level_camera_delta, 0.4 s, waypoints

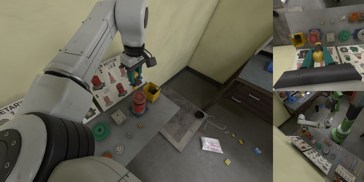R -8 309 315, 0 100 0, -68 0 -73, 31. Base. Head -6 52. Camera 650, 0 79 62, 100 0 0

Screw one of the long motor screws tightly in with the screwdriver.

R498502500500608500491 B500500500
